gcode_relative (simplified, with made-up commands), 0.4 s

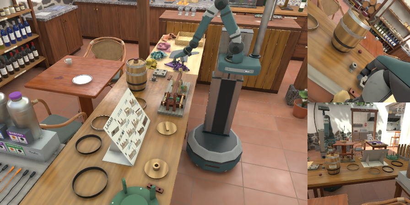R 29 -436 197, 0 -1 -100, -11 -99 1, 34, tips 15 12 125, 15 79 125, 6 43 74. Base. Camera 1801 -207 1049, -79 -20 -57, -25 97 0

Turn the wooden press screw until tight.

G91 G1 X10.3 Y22.0 Z-18.6 A0.0 B0.0 C0.7 S30.5
M100 (thumb) 0.0 5.4 -0.7
M100 (index) 0.0 -2.6 -1.0
M100 (middle) 0.0 0.0 0.9
